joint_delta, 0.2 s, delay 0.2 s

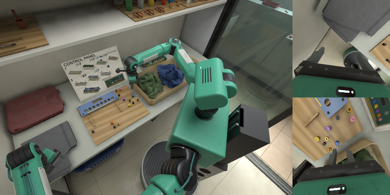R joints 97 50 -93 114 -86 90 28, 529 -224 969, 0 -1 -100, 58 -81 1, 30. L joints 116 64 -112 95 101 -90 29, 583 444 1021, 1 0 -100, 0 -100 0, 110. Torso joints 586. Base. Camera 180 417 1752, 20 -59 -78, -91 -40 6

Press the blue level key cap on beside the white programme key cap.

R439491475526441447566500 L500500500500500500500500 B500500500
